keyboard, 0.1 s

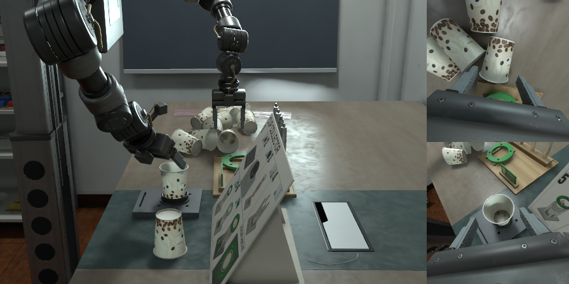R -127 483 1250, 33 70 63, 89 -1 -46, 86. L 47 533 1713, 0 100 0, 100 0 -2, 79. Base. Camera 625, 0 33 94, 100 1 0

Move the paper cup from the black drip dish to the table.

R> d4 f10 w7 x3
